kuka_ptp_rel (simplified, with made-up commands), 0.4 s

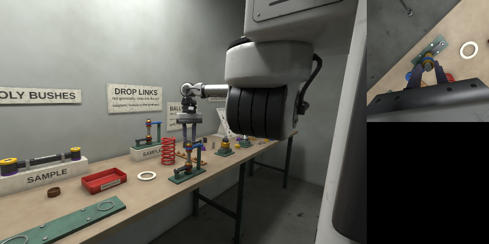R joints 87 97 -89 105 -79 93 -130, 629 -268 920, -8 5 -100, 53 85 0, 30. Torso joints 620. Base. Camera 137 324 1119, 66 -73 -15, -74 -67 2

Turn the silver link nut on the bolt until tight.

PTP_REL {A1 1.52, A2 -1.14, A3 1.05, A4 2.92, A5 -4.06, A6 -1.47, A7 -23.97}
